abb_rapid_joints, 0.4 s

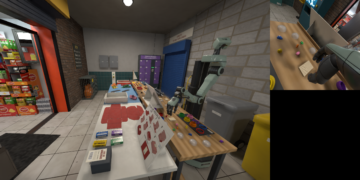R joints 77 27 96 8 -87 -10, 271 -610 75, 0 1 -100, 43 -90 -1, 56, tips 20 19 149, 31 94 150, 8 94 150, -13 49 79. Torso joints 664. Base. Camera 1046 -1124 565, -95 14 -28, 14 99 2
MoveAbsJ [76.8,26.6,96.3,7.7,-87.0,-10.3], vmax, fine, tool0;
g_MoveTo 55.6;
Set_thumb [19.7,19.0,148.7];
Set_index [30.7,93.7,150.0];
Set_middle [8.4,93.8,150.2];
Set_ring [-13.3,48.7,79.3];
Set_torso [664.4];
Set_base [0.0,0.0,0.0];

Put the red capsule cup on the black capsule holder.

MoveAbsJ [81.1,32.0,86.7,1.3,-81.7,-2.1], vmax, fine, tool0;
g_MoveTo 55.7;
Set_thumb [19.8,18.8,148.7];
Set_index [30.6,93.9,150.0];
Set_middle [8.3,93.9,150.1];
Set_ring [-13.3,48.5,78.9];
Set_base [0.1,0.0,0.0];
